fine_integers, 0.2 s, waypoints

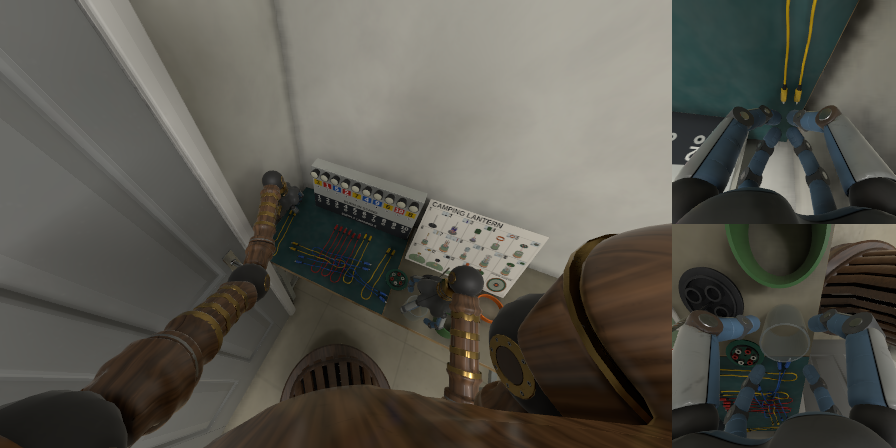R 286 -363 93, 8 11 -99, -15 98 10, 97, tips 0 -59 179, 58 0 179, 0 58 179, -58 0 179. L 876 64 74, 34 -16 -93, -29 92 -27, 19, tips 0 19 179, 19 0 179, 0 -19 179, -19 0 178. Base. Head -10 54. Camera 106 -15 945, 57 -11 -81, -18 -98 0
28638,-36263,9345,-2278,30378,1578,9719,0,-5860,17871,5829,37,17887,20,5819,17862,-5814,39,17895,87607,6368,7382,-4879,27655,-3182,1894,0,1948,17877,1905,13,17855,-2,-1905,17855,-1871,12,17842,0,0,0,-1827,9484

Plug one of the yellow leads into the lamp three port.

29461,-35657,10695,-2209,30377,1576,9116,0,-5661,17821,5529,37,17837,20,5519,17812,-5515,39,17845,87580,6452,7394,-4915,27628,-3179,1915,0,1946,17880,1955,-2,17835,-2,-1953,17835,-1892,-3,17836,15,-5,-2,-1824,9468
